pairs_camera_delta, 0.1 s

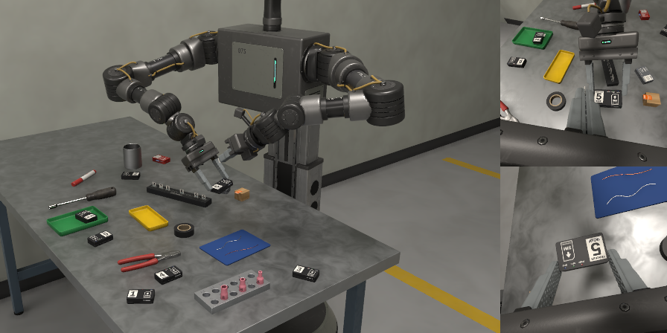R -106 48 1760, 55 83 0, -67 44 -60, 64. L -77 -26 1640, -67 40 63, 66 -7 75, 0. Base. Camera 824, 1 -93 -37

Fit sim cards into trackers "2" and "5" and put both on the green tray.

R: position x=-10 y=-48 z=-18 rotation rx=+4.9 ry=+2.6 rz=-9.1 grip=-10 | L: position x=+1 y=-41 z=-11 rotation rx=+0.2 ry=+3.4 rz=+8.9 grip=+1 | base forward=+0 left=+0 turn_left=+0.0
